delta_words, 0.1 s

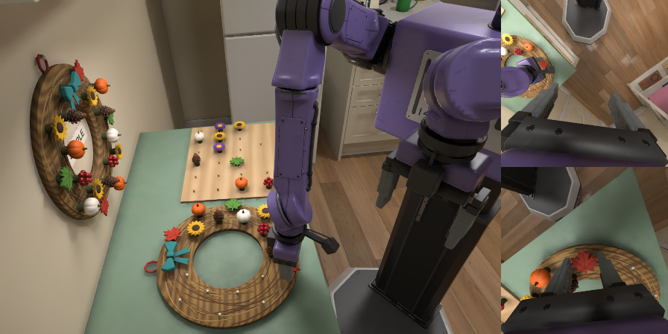R 59 679 453, 2 100 6, -29 6 -96, 48. L 224 377 326, 0 100 0, 67 0 -74, 94. Base. Camera 738, -3 64 77, 100 5 0

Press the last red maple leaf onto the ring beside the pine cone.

R down 14 away 1 tipaway 0 close 10 L away 1 B500500500
